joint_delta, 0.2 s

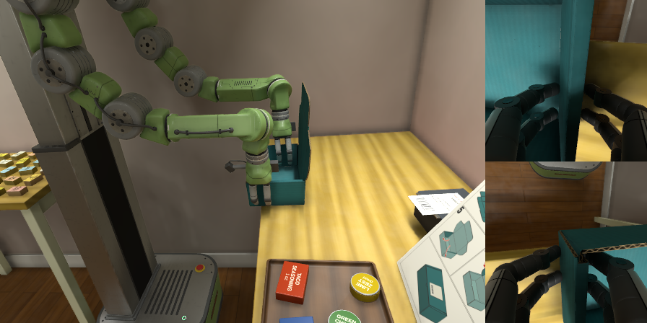R joints -3 -4 35 56 158 106 57, 492 -128 26, 0 20 -98, -3 98 20, 7, tips 18 -12 144, 18 10 144, -18 10 144, -18 -12 144. L joints -5 19 7 62 158 102 65, 557 113 26, 5 -17 -98, -4 98 -17, 28, tips 18 29 147, 18 -15 145, -18 -18 146, -18 28 147. Torso joints 807. Base. Camera 574 -867 521, -15 88 -44, 99 12 -10

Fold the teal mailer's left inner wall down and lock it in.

R499502497497502497501493t499502499i502496499m502496499r502504500 L500500500500500498500501t501498500i500497501m500500500r500500500
